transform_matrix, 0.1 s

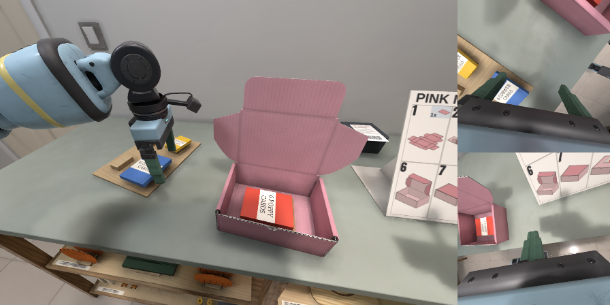R 394 -358 180, 44 20 -87, -1 -97 -23, 0. L 521 201 118, 0 0 -100, -98 -17 0, 108. Base. Camera 232 11 377, 79 10 -60, 12 -99 0
right matrix: 0.897 -0.015 0.442 0.394 -0.115 -0.973 0.202 -0.358 0.427 -0.232 -0.874 0.180; gripper: 0.000
left matrix: 0.173 -0.985 0.003 0.521 -0.985 -0.173 -0.003 0.201 0.004 -0.002 -1.000 0.118; gripper: 0.108
base: 0.000 0.000 0.000

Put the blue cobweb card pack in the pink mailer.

right matrix: 0.897 -0.015 0.441 0.394 -0.115 -0.973 0.202 -0.358 0.426 -0.232 -0.874 0.180
left matrix: 0.453 -0.891 0.004 0.535 -0.891 -0.453 -0.002 0.227 0.004 -0.002 -1.000 0.114
